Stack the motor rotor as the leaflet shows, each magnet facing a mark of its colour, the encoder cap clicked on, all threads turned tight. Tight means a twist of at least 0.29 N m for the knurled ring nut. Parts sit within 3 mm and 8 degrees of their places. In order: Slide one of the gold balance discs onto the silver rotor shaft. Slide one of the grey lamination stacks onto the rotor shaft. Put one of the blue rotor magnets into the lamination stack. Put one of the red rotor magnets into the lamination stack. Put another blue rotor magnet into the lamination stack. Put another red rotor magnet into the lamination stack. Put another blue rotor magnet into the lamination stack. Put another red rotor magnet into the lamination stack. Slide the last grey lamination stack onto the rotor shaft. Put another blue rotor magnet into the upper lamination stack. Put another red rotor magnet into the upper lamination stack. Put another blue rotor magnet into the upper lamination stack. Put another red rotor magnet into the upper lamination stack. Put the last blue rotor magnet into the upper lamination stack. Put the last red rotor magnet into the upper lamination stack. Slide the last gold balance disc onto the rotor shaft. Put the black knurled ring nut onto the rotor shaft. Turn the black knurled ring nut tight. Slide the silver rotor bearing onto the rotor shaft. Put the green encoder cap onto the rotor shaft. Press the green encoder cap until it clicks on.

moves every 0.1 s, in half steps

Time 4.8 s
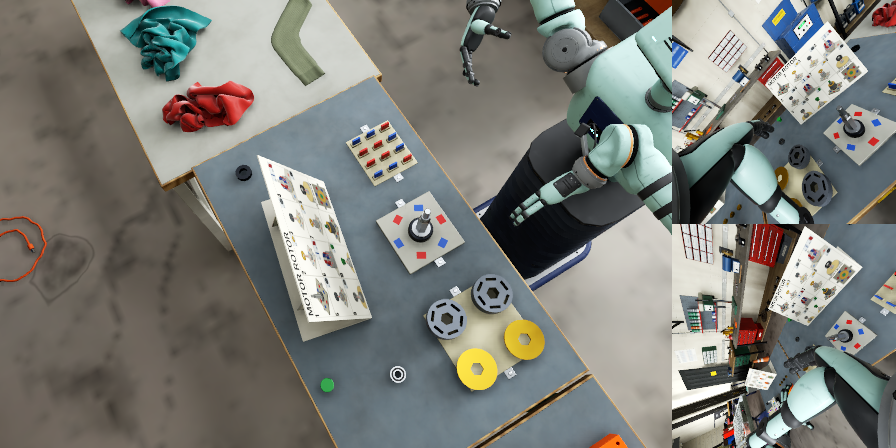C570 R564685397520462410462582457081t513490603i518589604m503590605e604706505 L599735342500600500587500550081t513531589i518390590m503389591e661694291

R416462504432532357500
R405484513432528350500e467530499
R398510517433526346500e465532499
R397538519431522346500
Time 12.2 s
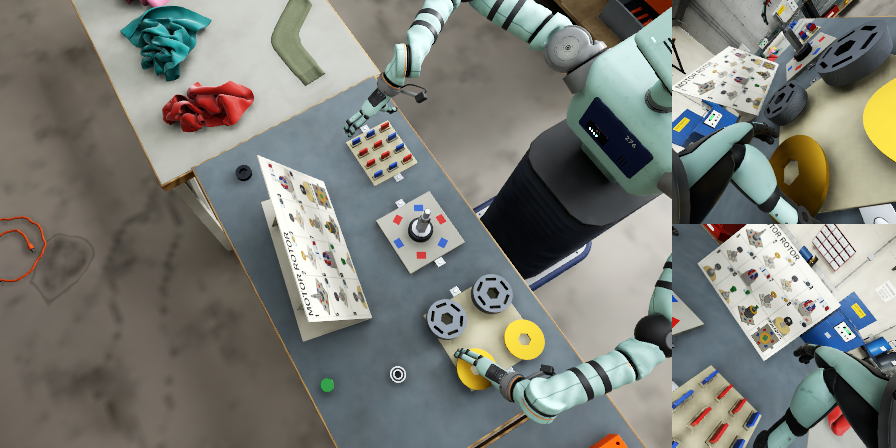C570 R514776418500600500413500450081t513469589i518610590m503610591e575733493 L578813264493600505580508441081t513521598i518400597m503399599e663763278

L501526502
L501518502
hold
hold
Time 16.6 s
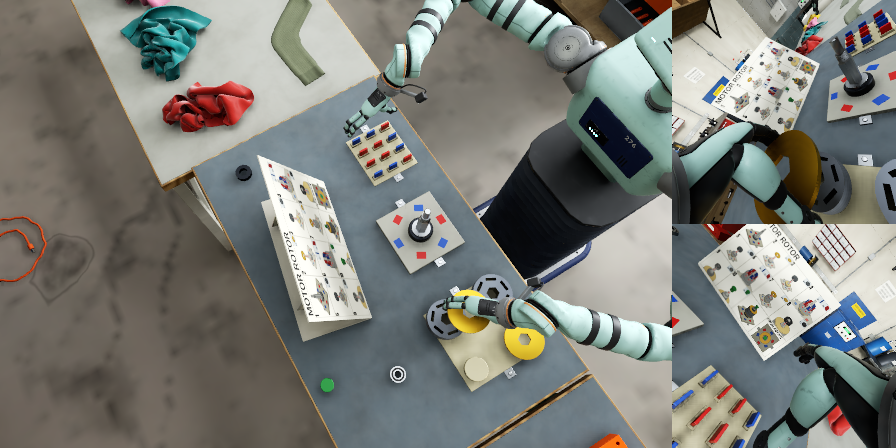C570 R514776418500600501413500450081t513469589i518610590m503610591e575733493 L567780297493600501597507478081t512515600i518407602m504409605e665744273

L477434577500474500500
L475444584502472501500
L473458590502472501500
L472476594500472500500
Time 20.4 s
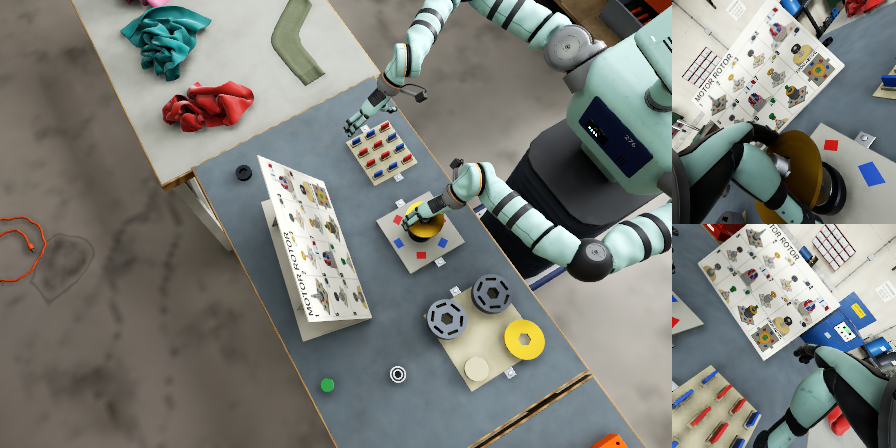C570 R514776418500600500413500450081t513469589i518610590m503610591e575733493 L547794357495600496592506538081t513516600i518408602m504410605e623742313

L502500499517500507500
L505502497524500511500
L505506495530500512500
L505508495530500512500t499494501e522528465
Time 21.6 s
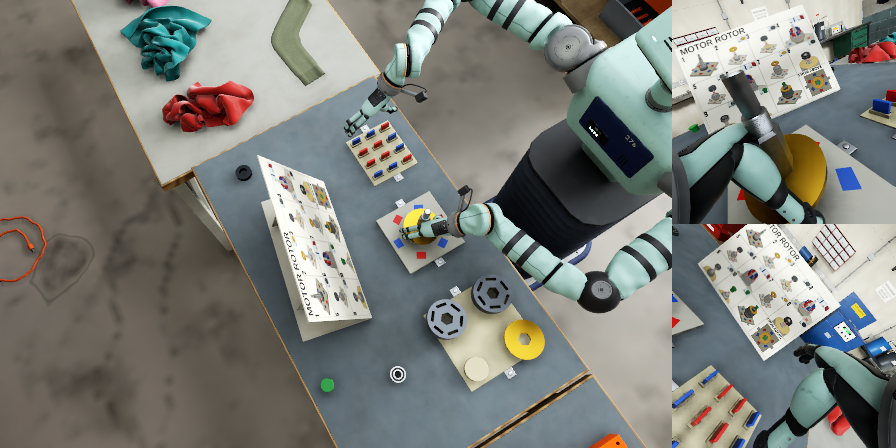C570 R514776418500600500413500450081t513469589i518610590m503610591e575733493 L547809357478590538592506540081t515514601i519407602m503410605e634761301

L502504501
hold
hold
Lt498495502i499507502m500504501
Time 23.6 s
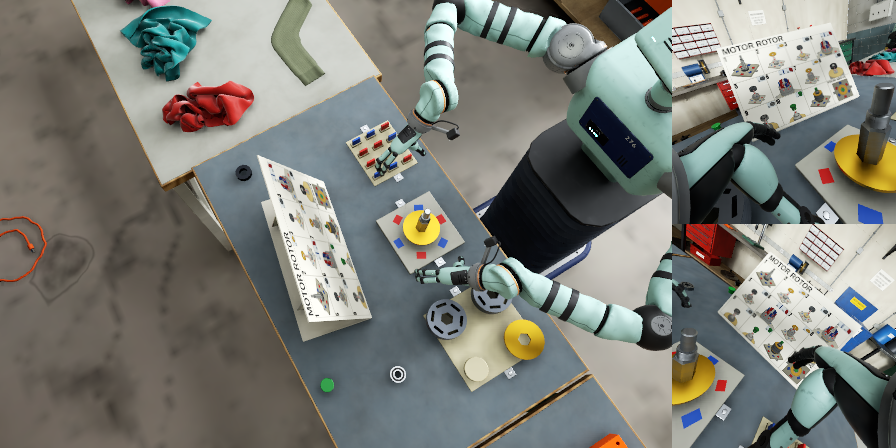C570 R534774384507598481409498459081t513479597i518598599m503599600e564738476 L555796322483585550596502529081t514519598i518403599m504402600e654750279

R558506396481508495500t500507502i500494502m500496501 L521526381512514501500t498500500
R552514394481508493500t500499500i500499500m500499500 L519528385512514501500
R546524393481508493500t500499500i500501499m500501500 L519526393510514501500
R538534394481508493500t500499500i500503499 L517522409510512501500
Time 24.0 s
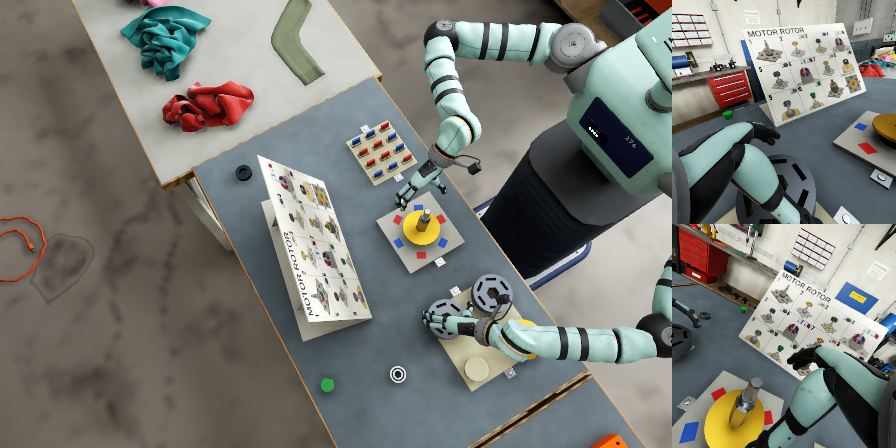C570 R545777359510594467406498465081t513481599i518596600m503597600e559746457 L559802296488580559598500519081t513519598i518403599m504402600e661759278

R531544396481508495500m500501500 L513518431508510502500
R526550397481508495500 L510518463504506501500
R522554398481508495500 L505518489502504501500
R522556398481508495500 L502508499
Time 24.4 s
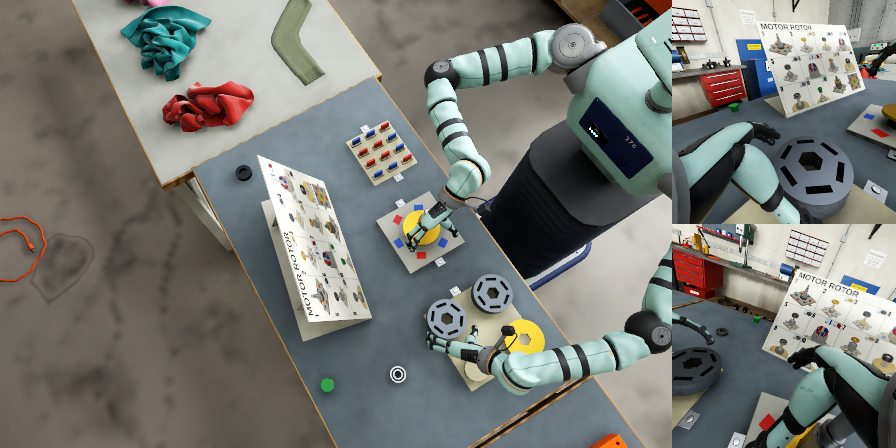C570 R552788335512588454404498471081t513481599i518598599m503598600e560758437 L561807286491577564599500514081t513519599i518403599m504402600e658764280

R522556398481508495500 L503500503
R521554402481508495500
R519550408481508495500e543538421
R516544421485508496500e540526430
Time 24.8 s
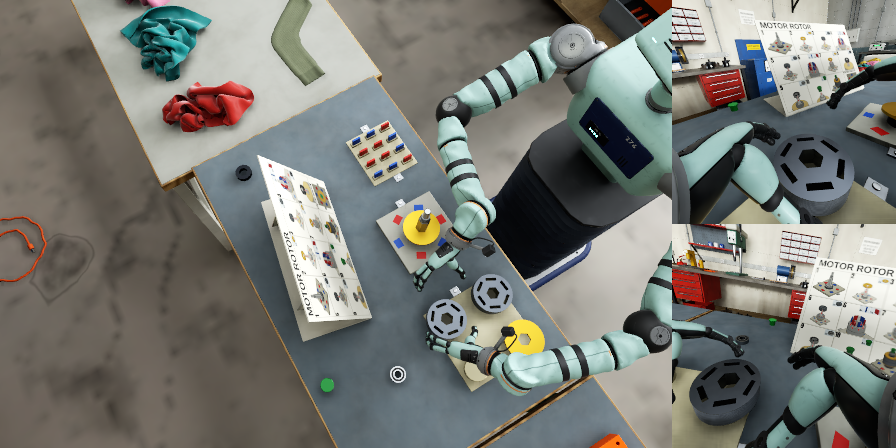C570 R557800312514581442403500477081t513481599i518598599m503598600e569768418 L561808286491577564599500514081t513519599i518403599m504402600e658765280

R511536437488506497500e537520442
R507526458492504498500e530514459
R504518478e520508474
R502510492e511504489
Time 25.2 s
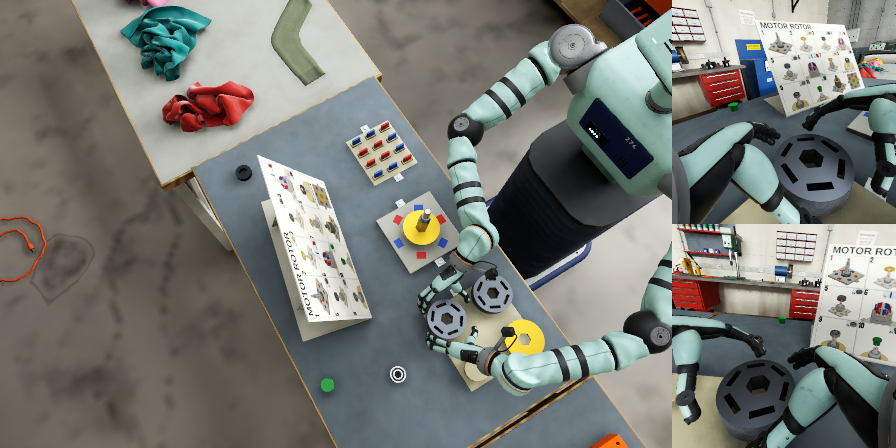C570 R559807301514577438402501479081t513481599i518598599m503598600e575771408 L561808286491577564599500514081t513519599i518403599m504402600e658765280

R499502502498500501500e504502495 L501496504
hold
hold
hold
R499496502
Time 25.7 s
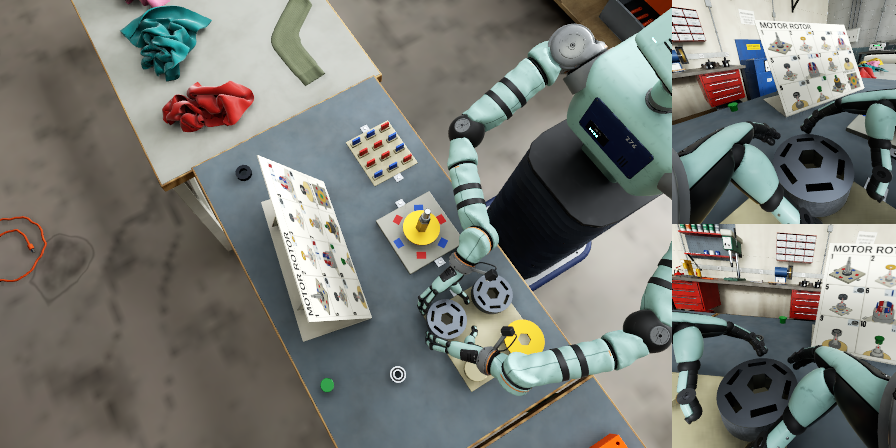C570 R559808301513577437402500479081t513481599i518598599m503598600e575771408 L561808286491577564599500514081t513519599i518403599m504402600e658765281

L501496504
hold
L499496504
R501496504
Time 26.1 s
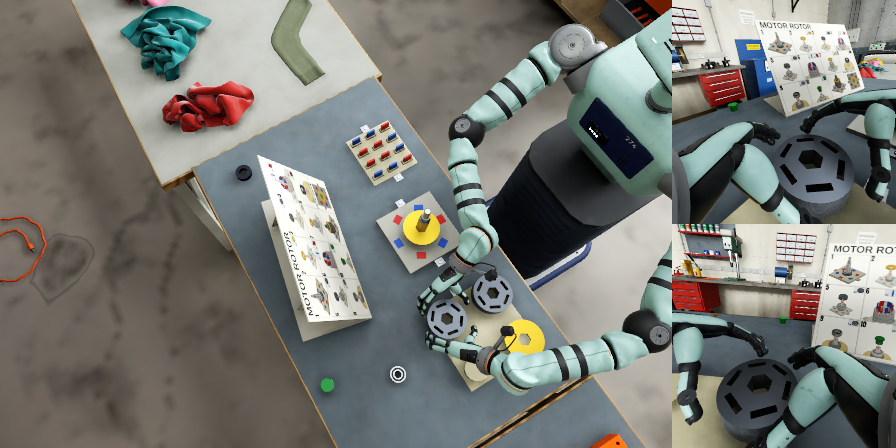C570 R559808301513577437402500479081t513481599i518598599m503598600e575771408 L561808286491577564599500514081t513519599i518403599m504402600e658765281

hold
hold
R502502499 L501502511
R502510492 L502508515
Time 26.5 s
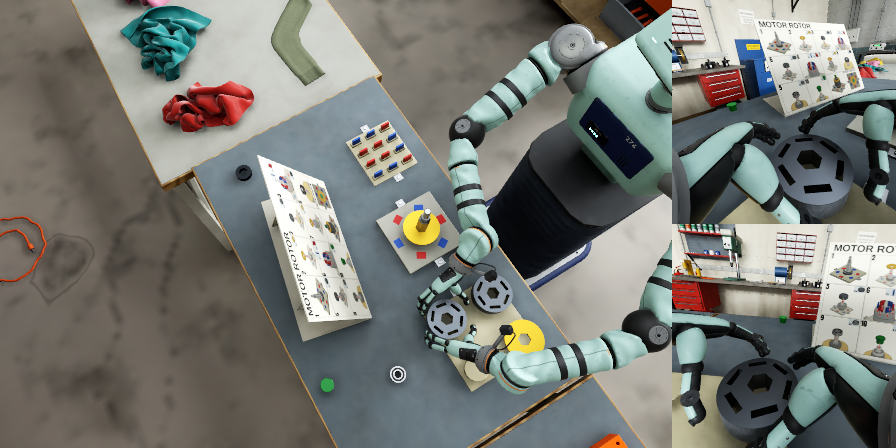C570 R559809300513577437402500479081t513481599i518598599m503598600e576772408 L561808287491577564599500514081t513519599i518403599m504402600e658765281

R503514488 L501512517
R505512489 L499514518
R504510493 L500510516
R503506497 L501504513
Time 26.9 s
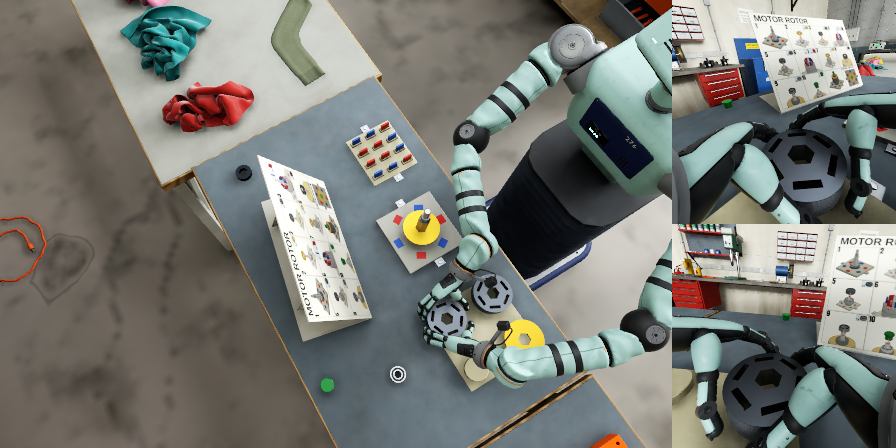C570 R559812297513577437402500479081t513481599i518598599m503598600e578772405 L561812290491577564599500514081t513519599i518403599m504402600e658767281

R502502501 L500500508
R501498502
hold
Rt500503501m500497502 Lt500498501i500501501m500502502
Rt500505503m500495503 Lt500496502i500503502m500505503
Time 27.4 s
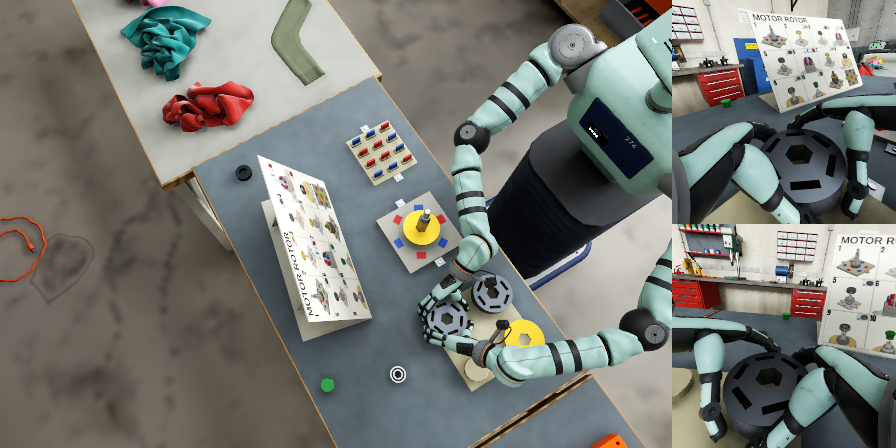C570 R559812297513577437402500479081t513483599i518598599m503597602e579773404 L560812290491577564599500514081t512518599i518403599m504403601e658767282

Rm500495503 Li500503502m500505503
Rm500494503 Li500504503m500506503
Rt500498498m500494502 Lt500499501i500499499m500505502
Rt501501500m500499500 Lt500499501i500499499m500505501
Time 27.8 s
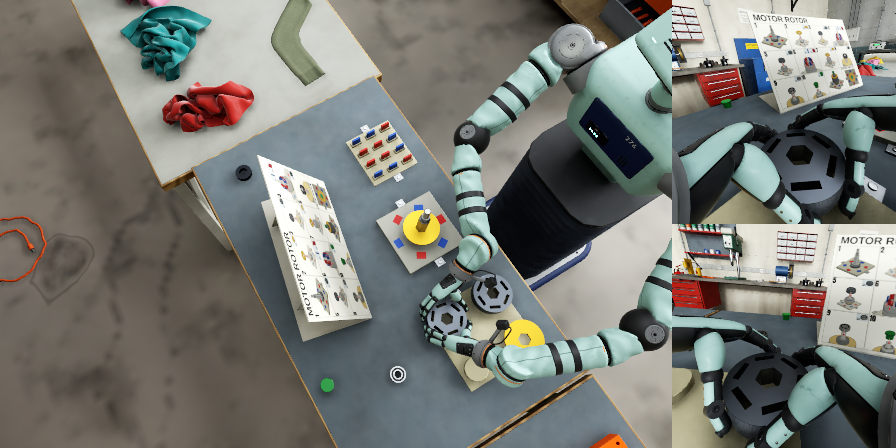C570 R559812297513577437402500479081t512484600i518598599m503592604e579773404 L560812290491577564599500514081t512515601i518404600m504409604e658767282

Rt500515504i500493503m500497500 Lt500498501m499500500
Rt500526506i500486505m500492501 Li500501500
Rt501533504i500482505m500488501 Lt500490503i499507503m500504501
Rm500487501 Lt501480504i499514505m501510502
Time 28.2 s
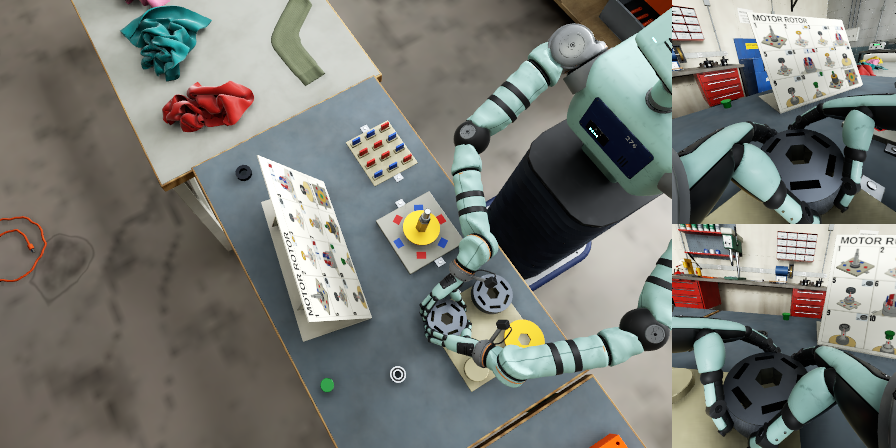C570 R559812297513577437402500479081t512490603i517594600m503592604e579773404 L560812290491577564599500514081t512512602i518405601m503409604e658767282

Ri500483504 Lt501472503i499519505m501513501
R501498498 L501498504
L502498507t501472503i500518504m500513501
R502498499 L502498509
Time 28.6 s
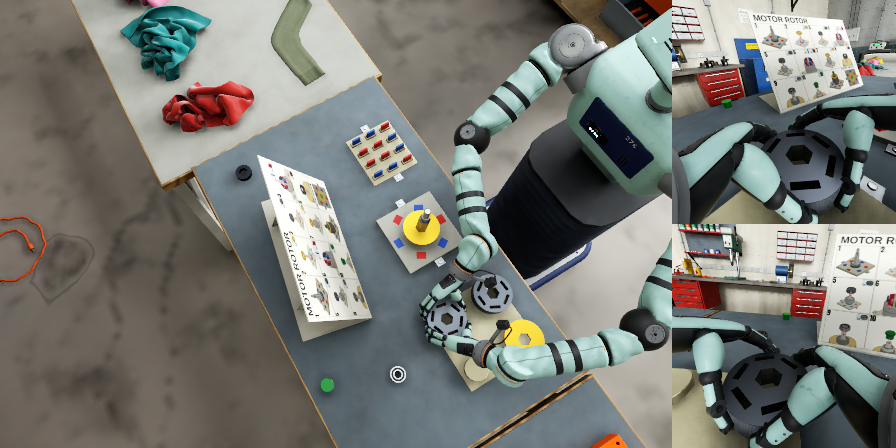C570 R559812297513576437402500479081t512489603i517593601m503591604e579772404 L560812290491577564599500514081t511511602i517407601m503410605e658767282

R503496497 L502496509t502472503
R502484499 L502486509
R501470502 L501470513500500500500
R497446518500494500500t505530503i501485504 L498446529500494500500
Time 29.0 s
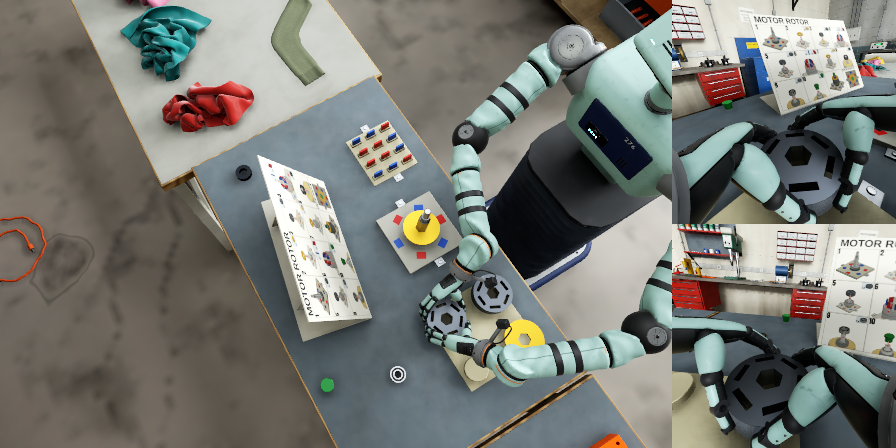C570 R559809297514577437402500479081t510490603i516594600m502592604e578772405 L560809290491577564599499515081t509510603i516407601m502409605e659766281

R495428540500486500500e460470541 L497428549499488502500
R491424562500480500500e448464560 L497422572499482502500t506474503m502515502
R485424575500476500500t506528503m501485502e448462575 L492424587499478502500
R484426579500472500500e453458580 L491426593499476502500
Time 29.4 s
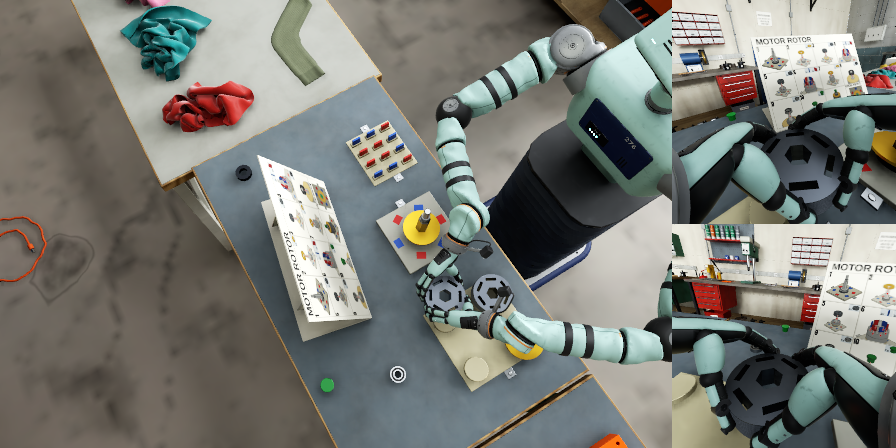C570 R556795311523577440407500464081t510491603i516595600m502592604e567766419 L558795305481577561595500530081t509509603i517406601m503408605e662754276

R484426579500472500500e459452580 L491426591500474500500
R485428577500472500500e468450578 L491428591502474501500
R485426577500472500500e475448576 L491426593502476501500
R487426577500472500500 L491424593500474500500
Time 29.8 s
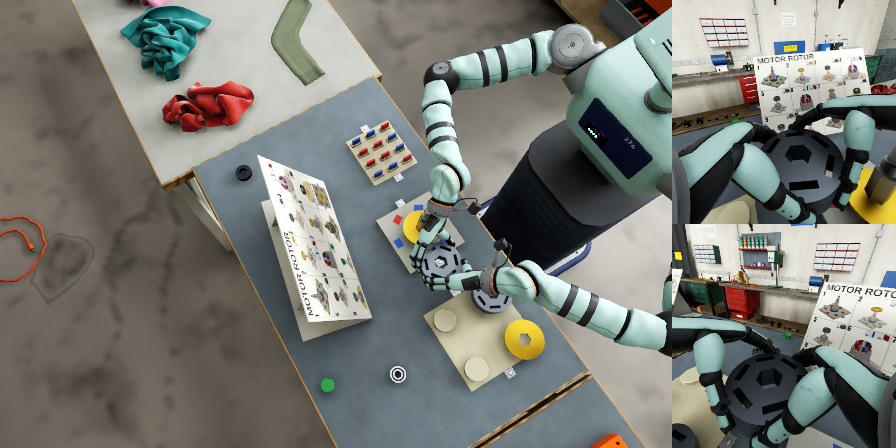C570 R552781329535577446416500446081t510491603i516594600m502592604e560756438 L555781322470577556587499549081t510509603i517406601m503408605e658741276

R487428577500472500500 L491428593499474502500
R486434581498472499500t506527503i500483505 L490434597499474502500t507475502i500519505m500516501
R487448584500470500500 L489446601499472502500
R488468582500472500500 L489468599499474502500
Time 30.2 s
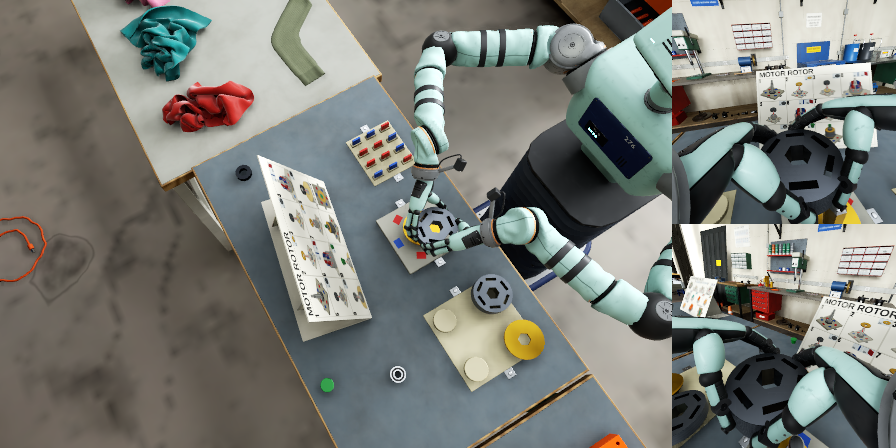C570 R547770347545577455429500430081t510491603i515595600m502592604e559748454 L552770342458577548575500566081t510509603i516405600m502408605e646735284

R490486574500476500500 L490486589499476502500
R495498555500482500500 L492496566502482501500e448494554
R501500534500488500500 L496500545502488501500e467496537
R507496512 L500498523
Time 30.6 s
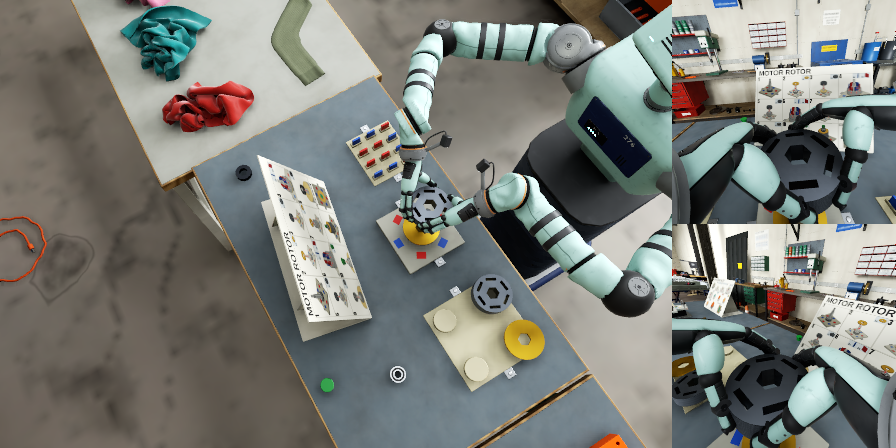C570 R545771359551576460438501422081t510491603i515594600m502592604e560749464 L550771354453577543567500574081t510509603i516405600m501408605e635734294

R510494501499498502500t508527503i502483505
R509492496499498502500
R509492496
hold
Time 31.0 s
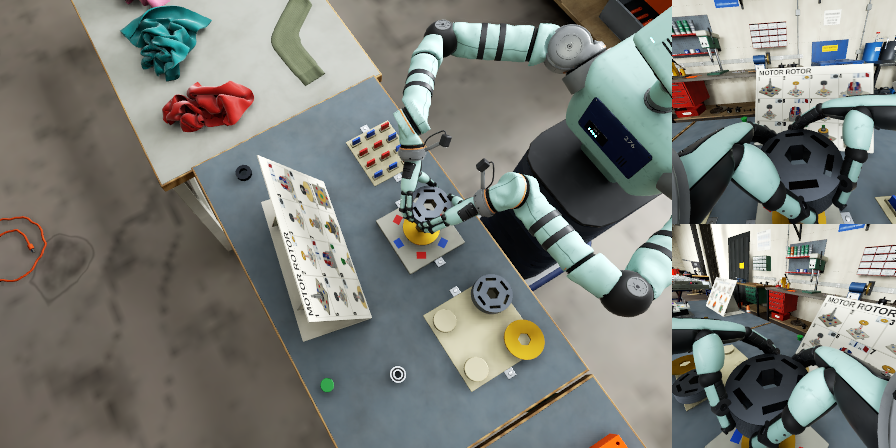C570 R545771359551576461438501421081t510491603i515595600m502592604e561749464 L550771354452577543567500574081t510509603i516405600m501408605e634734295

R509494496 L501494504
R511508497496500499500 L501506502496500499500t506477502i502521505m502517501
R512524495495500496500 L501522502495498496500
R510538494 L501536502497498497500
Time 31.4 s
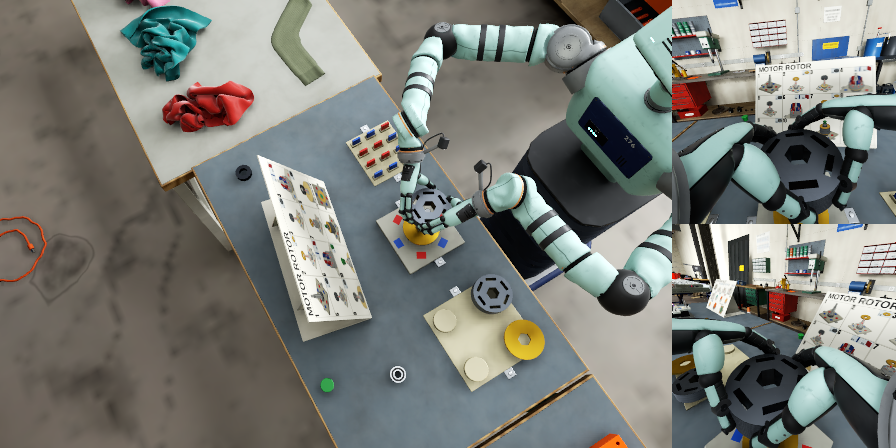C570 R545776359553574459438500421081t510491603i515595600m502592604e561752464 L551776354454578541567500575081t510509603i516405600m502408605e634736296

R509546496 L501546502
R511544497 L501542504
R511534497t508526503m501484502 L501532504
R511520497 L501520502
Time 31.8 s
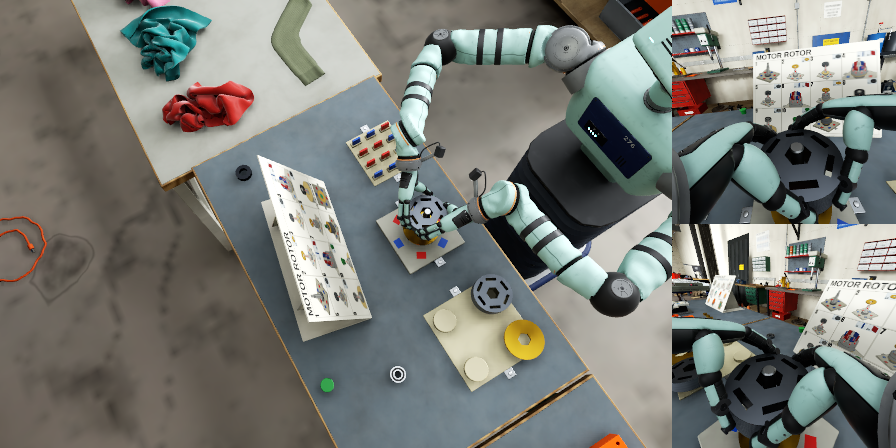C570 R545786359553574459438500421081t510491603i515595600m501592604e562758465 L550786354454579541567500575081t510509603i516405600m502408605e633743296

R512514495 L501514502e496508507
R512514495 L501514502
R509516496 L501516504
R509530496 L501530504
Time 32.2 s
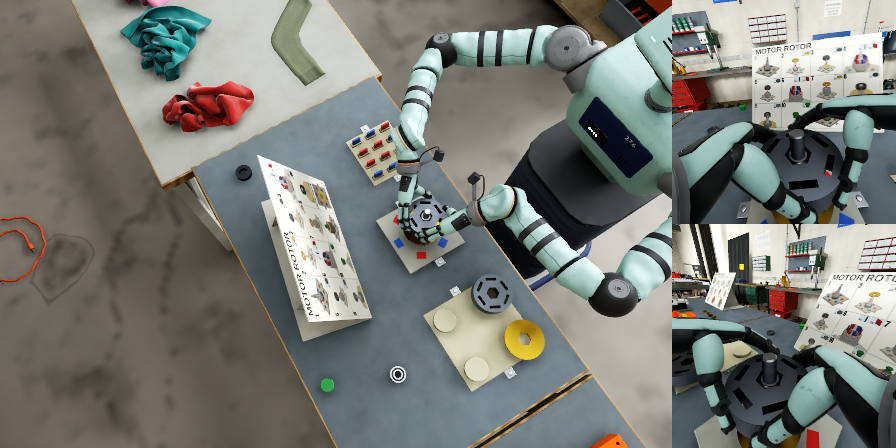C570 R545791358552574459438500421081t510491603i515594600m501592604e563761464 L551791354454579541567500575081t510509603i516405600m502408605e634745296

R509542496 L499542504
R509546496 L501546504e499546510
R509544496 L501542504e504554509
R511532497 L501532504
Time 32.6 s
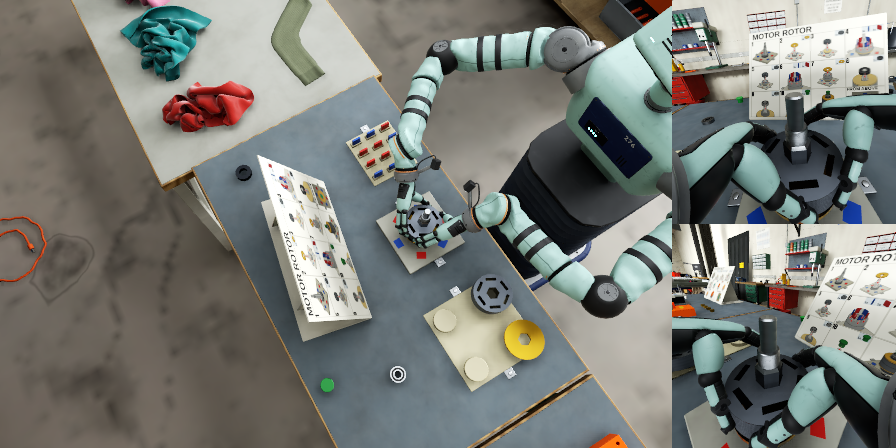C570 R545802358553574459438500421081t511491603i515594600m501592604e565767464 L551802354454579541567500575081t510509603i516405600m502408605e634755297

R511518497 L501518504
R509504496 L501504504
hold
L499496504
Rt507525503 Lt506478502i501522505
Rt505519503i501487504m500488502 Lt504484503i501516505m500513502
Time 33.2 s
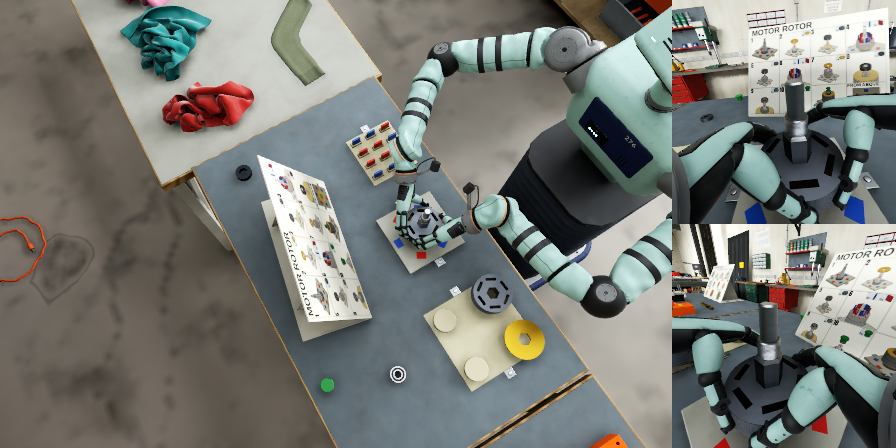C570 R545804359553574459438500421081t511490603i516595600m501592604e565769463 L551804354454579541567500574081t511510603i516405600m502408605e635758298

Rt502506502i500496502m500496501 L501494504t501495501i500505502m500504501
R507492498t500499500i500501500m500501500 L501492502t500501500i500499500m500499500
R506492500t500499500i500501499m500501499 L502490501i500499499m500499499
R504490501t501499500i500501499m500502499 L504490499t501501500i500499499m500498499
R504490501t501499500i501502498m500502498 L506490500t501501500i500498498m500498498
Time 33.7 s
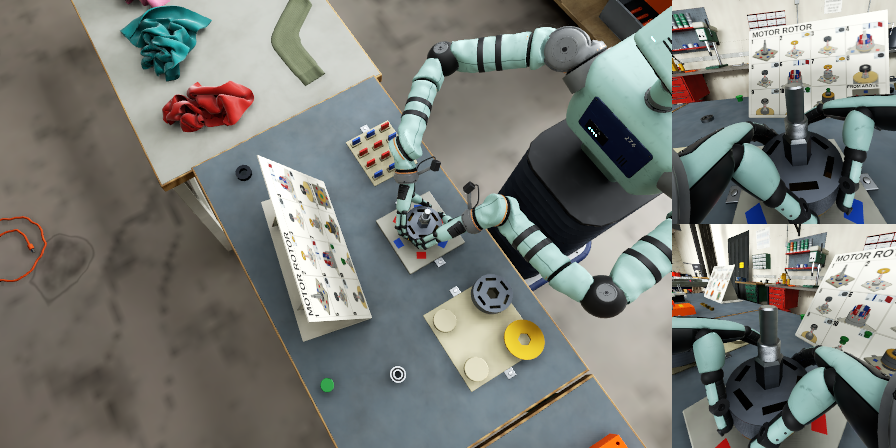C570 R545803359553574459438500421081t510487602i515597599m501595603e565768463 L551803354454579541567500575081t510512602i516403599m502406604e635757298

R501490502t502496499i501506496m501505496 L507490498t501504499i501494496m501495497
R495486505t503489494i502510493m502507494 L508486492t502511495i501490493m501493495
R490480507t501491495i501507495m502506496 L513480489t501509495i501492495m501495496
R486474513t500495496i501503498m501501499 L516472486i501497498m501498498
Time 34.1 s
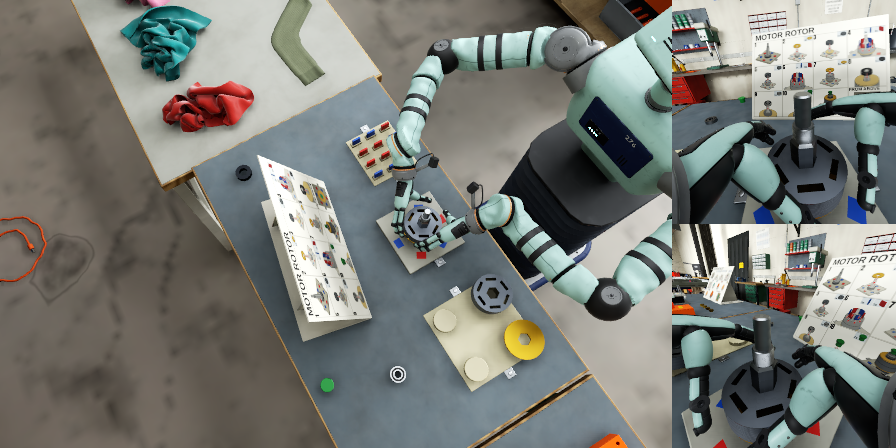C570 R543801360552575459438500421081t512478598i517606593m503601598e565767464 L553800352454579541567500575081t512521598i517394593m503400599e636756296

R486470515t500500499i501499501m500499501 L518468486t501501499i501502502m501500500
R489474511i501497503 L516474488i501504503
R492482508t501501501i500496504m500499501 L513482491i500504503
R497488503i500495504 L507488496i500504503
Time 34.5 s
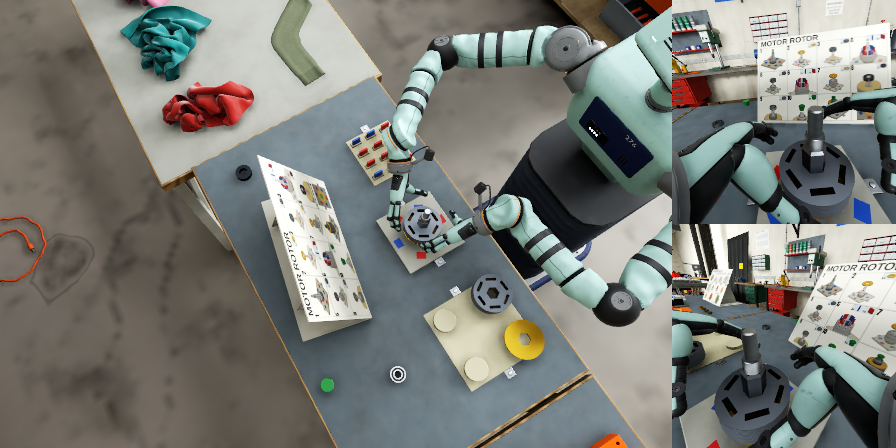C570 R540796362552575459438500421081t513479597i518603596m503600599e564765465 L555796350454579541567500575081t513521598i518398596m503400599e638753292

Ri500496503 Li500504503
R502496501
hold
Ri500499500
hold
L503498497
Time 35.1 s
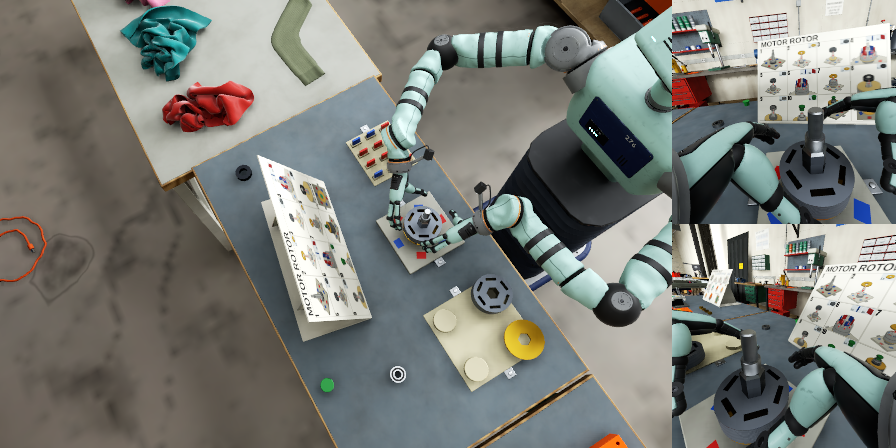C570 R540796363552575459438500421081t513479598i518599598m503600599e564764465 L555795350454579541567500575081t513521598i518401599m503400599e638753292

hold
hold
L504496499
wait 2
Rm500499500
Rt500502501i499497502m500486502
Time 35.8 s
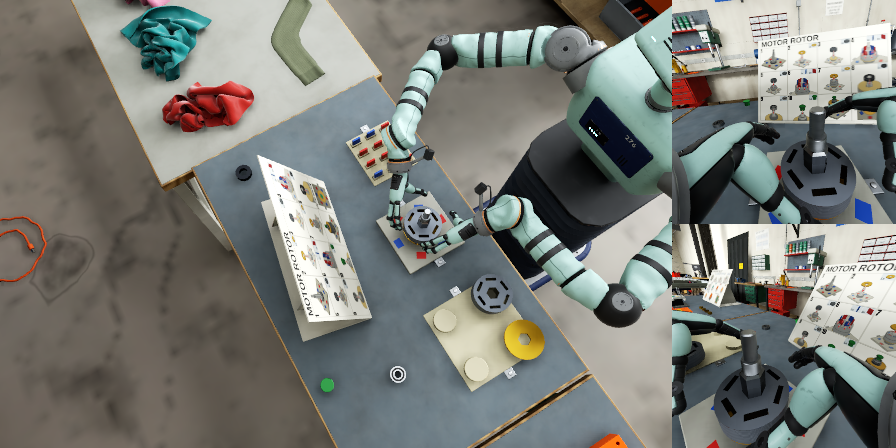C570 R540796363552574459438500421081t513479598i518599598m503599599e564764465 L556795350454579541567500575081t513521598i518401599m503400599e639753292

Rt500506503i497494504m500455493
Rt502509505i496491505m501444474
Rt502508504m502457463
Rt500505502i498495502m501481475
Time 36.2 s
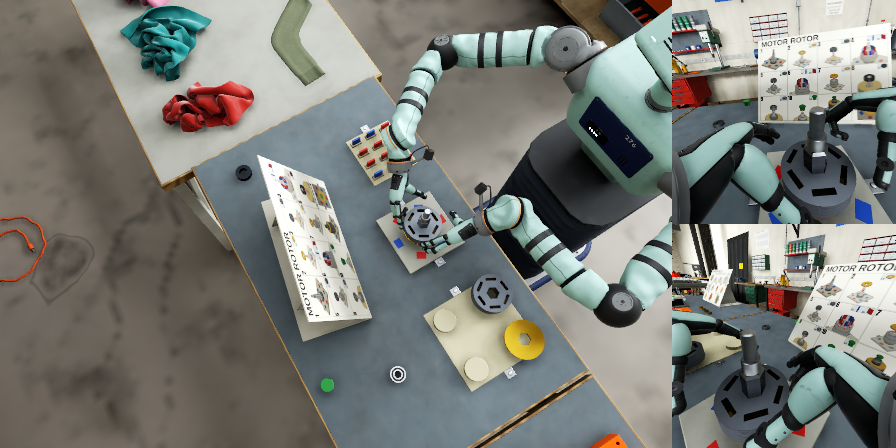C570 R540796363552574459438500421067t514487602i514591603m504542577e564764465 L556795350454579541567500575081t513521598i518401599m503400599e639753292

Rm501495489
Rm501499494
Rm500499495
Rm500499497
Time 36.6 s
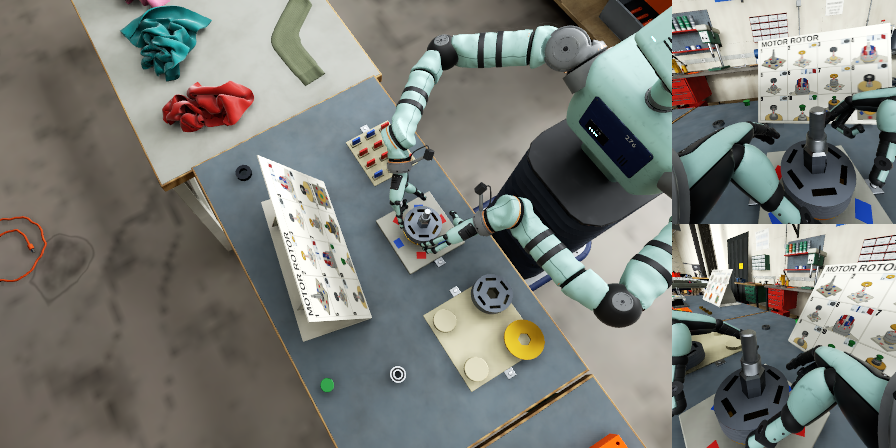C570 R540796363552574459438500421061t513489603i513589604m505537563e564764465 L556795350454579541567500575081t513521598i518401599m503400599e639753292

hold
hold
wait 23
R500488506503502503500t500508502i500493502 L511488491500502500500t500498501i500501501m500502501
R496480515507504506500t500514502i500487502 L522480475500506500500t500496501i500503501e522480473
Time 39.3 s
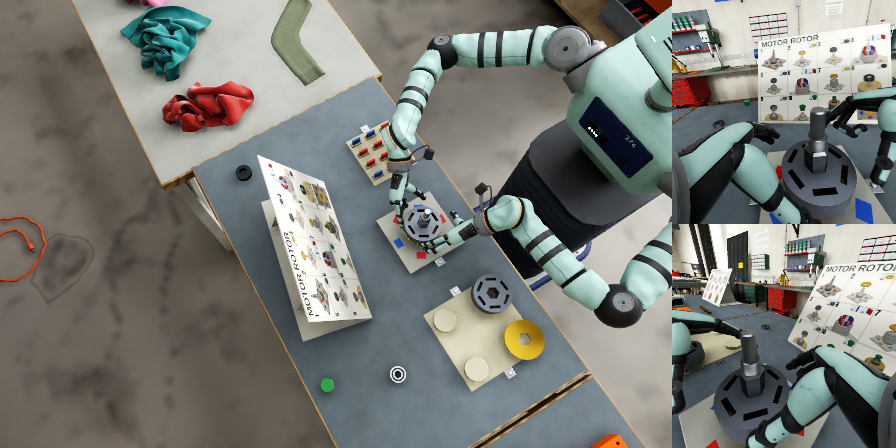C570 R540795363552575459438500422059t513491603i513587604m505536562e564763466 L556795349454579541567500574081t513521598i518401599m503400600e639752291

R488490530513508512500t500516501i500484501 L541484451500514500500t500499500i500501500e551476450
R479506546520514518500t500512500i500488500 L557492429502520501500e581480433
R473516561528518525500t499511500i500489500 L568496413502524501500t500501500i500499500e603478429
R468522572534520528500t499503500i500499500 L574500406502526501500e616472435
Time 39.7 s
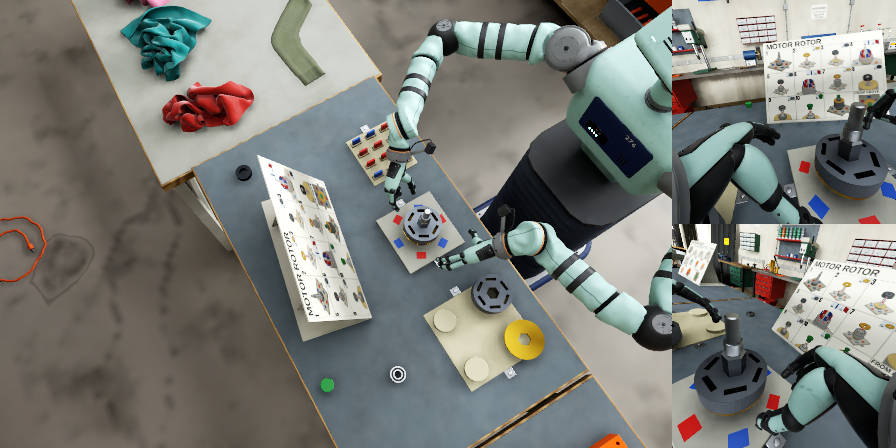C570 R534797373537587467430502428033t513508605i513570605m505536562e564756472 L567793335460578547576500565081t513519599i518402599m503402600e656747278

R462522577536524529500t500510499i500492499m500500499 L576508405502528501500e618468448
R460524576535524531500t500501500i500498500m500501500 L574520406502528501500e608464463
R464522569532520528500t500503500i500495500m500500501 L568532411502528501500
R469520560529518523500t500505500i500494500m500500501 L564540418502526501500
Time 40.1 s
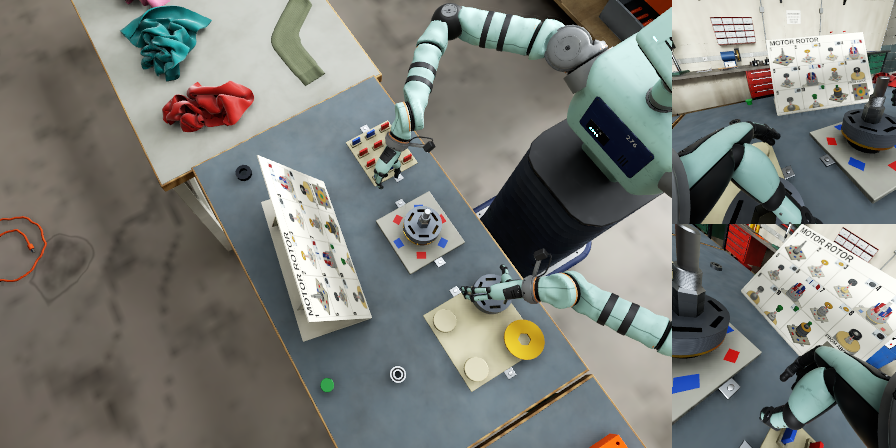C570 R525803390513598486419502442026t513513604i513565605m505537562e566750479 L584798314470577556588500547081t513519599i518402599m503402600e680740269

R476520549524516519500t501517497i501483497m500500498 L554538432502522501500
R483520539519512516500t500501500i500499500m500500499 L542532447502518501500
R489522524512506510500i500505501m500500501 L525526470500512500500
R495522511505502504500m500500501 L512520493
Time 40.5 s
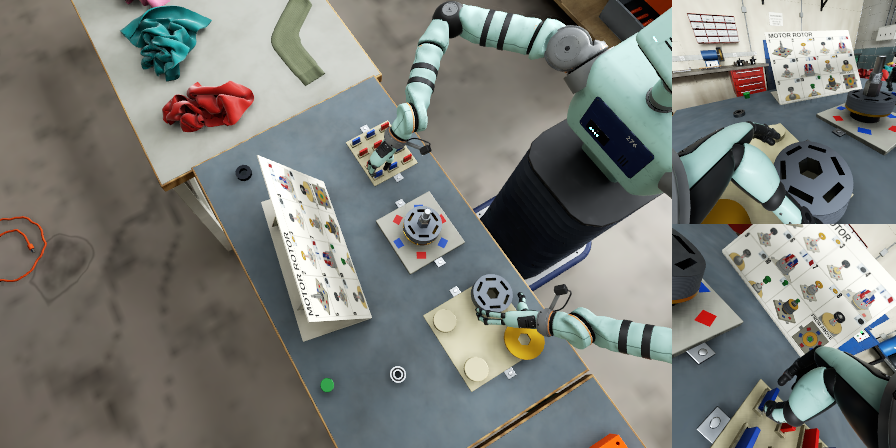C570 R520808399501600499414500450017t513518604i513559605m505537562e567751480 L593806302477576560594500535081t513519599i518402599m503402600e683731269

R499514504 L505512504
Rt500499500
hold
R504496501
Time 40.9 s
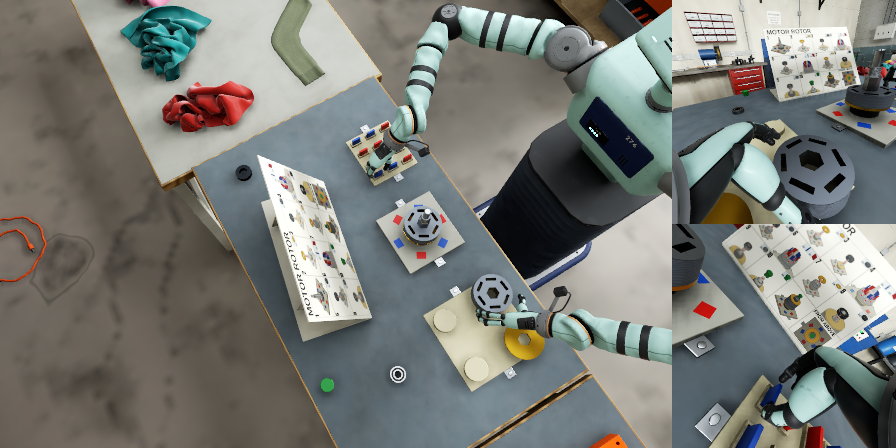C570 R519810399500600500413500450022t513515604i513563606m505537562e567752480 L593807302478577560594500534081t513519599i518402599m503402600e683732269

hold
hold
R501498502 L501498504
hold
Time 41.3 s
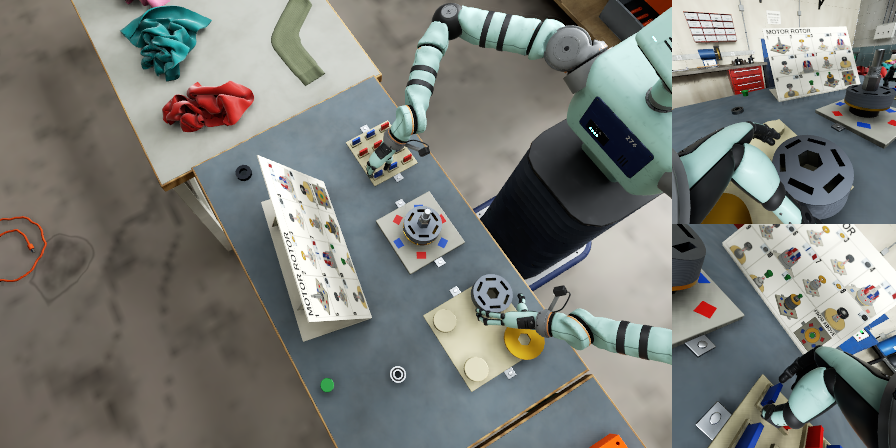C570 R520810399500600500413500450022t513516604i513563606m505537562e567752480 L593808303478577560594500534081t513519599i518402599m503402600e683732269

hold
L501498502
hold
hold
R502498501t500505500i499494500
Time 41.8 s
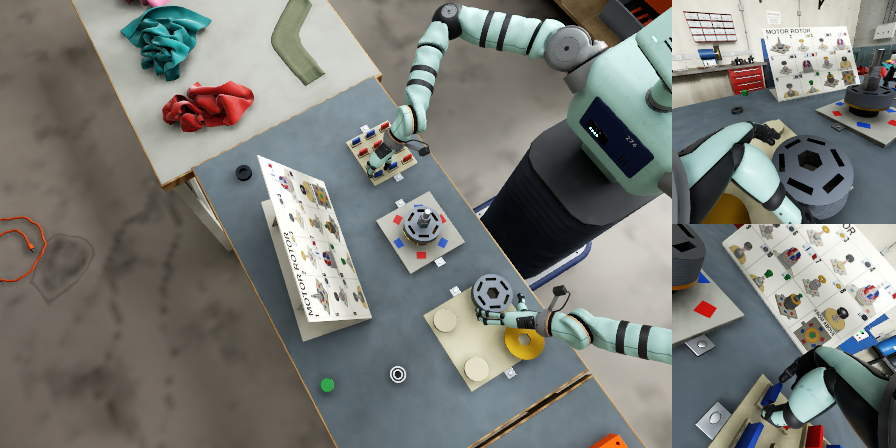C570 R520810399500600500413500450022t513516604i513563606m505537562e567752480 L593808303478577560594500534081t513519599i518402599m503402600e683733269

R502500501501502502500
R502500501t500505500i500494500
R502500501500500500500t500504500i500493499
R502498501t500504500i501493500
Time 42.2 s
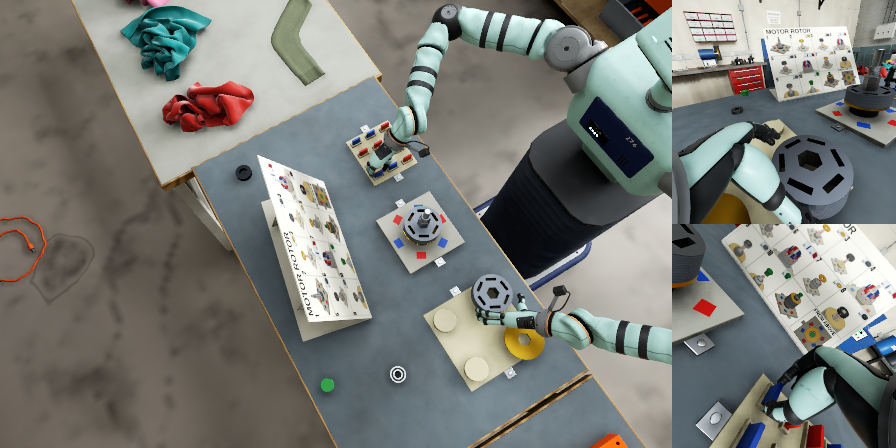C570 R519811399500600500413500451014t513520605i512556606m505537562e567752480 L593808303478577560594500534081t513519599i518402599m503402600e683733269

R502492501t500502500i500495499
R502478501t500507498i501492497m500500498
R502462499500498500500t501511497i502489496m500500497
R508454488500486500500
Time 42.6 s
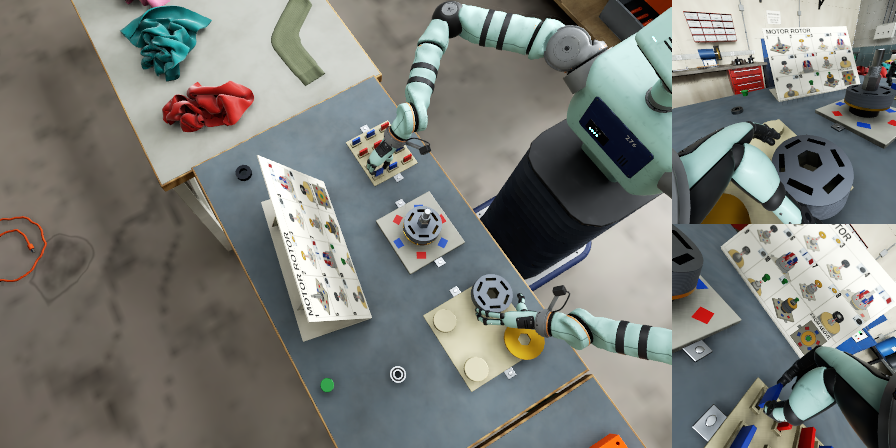C570 R520806399500600500414500449013t513521604i513554605m505537560e567750480 L593808303478577560594500534081t513519599i518402599m503402600e683733269

R513452475500474500500t501512497i502490497m500500497
R519456462500462500500
R522462450500450500500i501489497m500500497
R524462442500442500500
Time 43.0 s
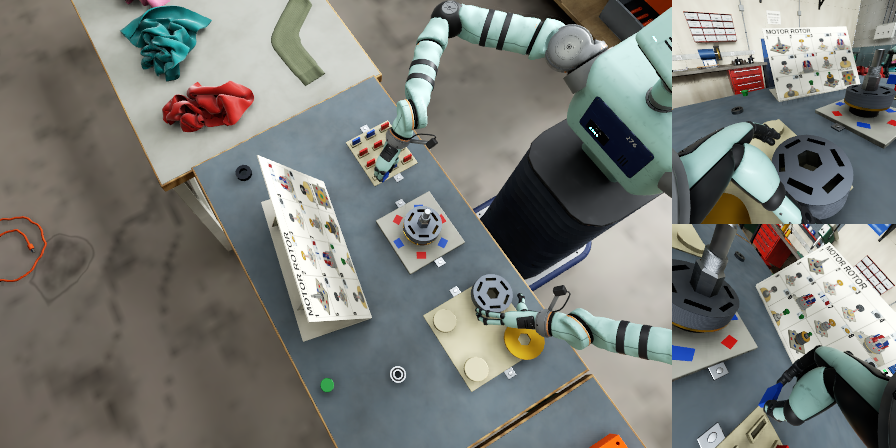C570 R524797389500600501435500424012t513521604i513555605m505537557e565747477 L593808303478577560594500534081t513519599i518402599m503402600e683733269

R525462440498440499500
R527462439498438499500m500500498
R527464439500438500500
R530474438500438500500
